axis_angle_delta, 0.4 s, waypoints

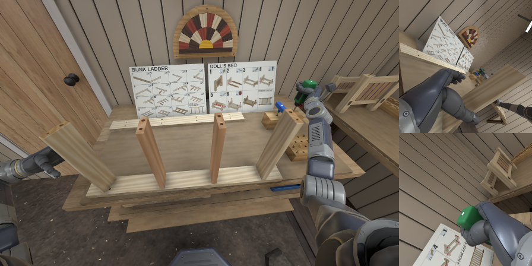R 756 -548 1056, 95 30 1, 30 -95 0, 0, tips 16 40 120, 21 54 121, 4 45 120, -12 51 119, -28 68 108. L 417 387 1006, -32 -95 0, -95 32 -5, 96, tips 15 10 123, 21 -104 125, 4 -103 125, -12 -104 122, -28 -103 103. Base. Head -4 45. Camera 116 -7 1395, 70 -5 -71, -7 -100 0

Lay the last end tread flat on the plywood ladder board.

right position: 0.1 0.0 5.2; rotation: 0.78 0.55 -0.30 0.5; thumb: 0.6 4.0 -2.5; index: -0.1 -2.2 -1.0; middle: 0.1 -0.3 -0.2; ring: 0.1 -0.6 -0.2; little: 0.2 -0.3 0.1
left position: 0.0 0.1 0.0; thumb: 0.0 0.1 0.0; index: 0.0 0.0 0.0; middle: 0.0 0.0 0.0; ring: 0.0 0.0 0.0; little: 0.0 0.0 0.0
base: 0.0 0.0 0.0
